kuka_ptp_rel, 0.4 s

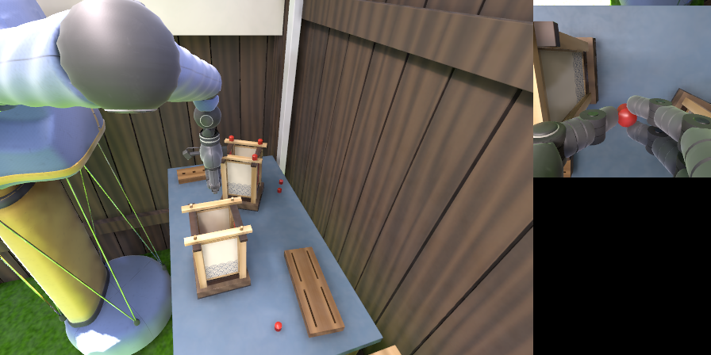R joints 109 44 -119 130 -69 0 82, 575 -205 1042, 1 2 -100, -3 100 2, 8, tips 0 -15 176, 15 14 177, -15 16 177. Torso joints 826. Base. Camera 575 -945 1626, 19 78 -60, 98 -21 5

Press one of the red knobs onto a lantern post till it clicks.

PTP_REL {A1 6.99, A2 8.87, A3 0.19, A4 6.83, A5 -4.16, A6 4.37, A7 -3.96}
GRIP(0.0)
